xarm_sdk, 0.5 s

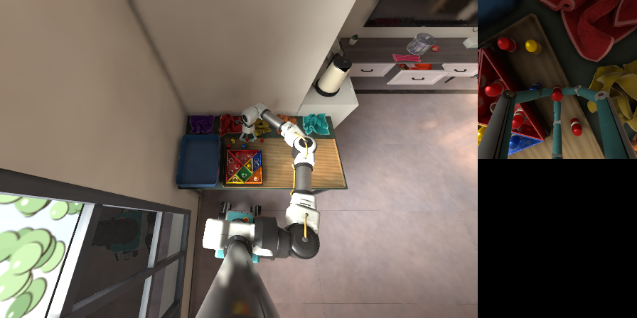R 642 6 774, 0 0 -100, 64 -77 0, 20, tips 0 -17 198, 14 8 199, -14 8 199. Base. Camera 79 2 1830, 36 4 -93, 11 -99 0
arm.set_servo_cartesian([641.9, 6.1, 773.7, -179.8, 0.1, 39.7])
arm.set_gripper_position(99)
arm.move_thumb(0.0, -16.6, 198.2)
arm.move_index(14.3, 8.0, 198.6)
arm.move_middle(-14.5, 8.2, 198.8)
base.move(0.0, 0.0, 0.0)

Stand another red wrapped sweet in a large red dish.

arm.set_servo_cartesian([611.6, 7.5, 830.5, -179.7, 0.0, 39.3])
arm.set_gripper_position(26)
arm.move_thumb(0.0, -11.7, 196.8)
arm.move_index(6.5, 3.3, 196.0)
arm.move_middle(-6.2, 3.3, 196.2)
base.move(0.2, -0.2, 0.0)
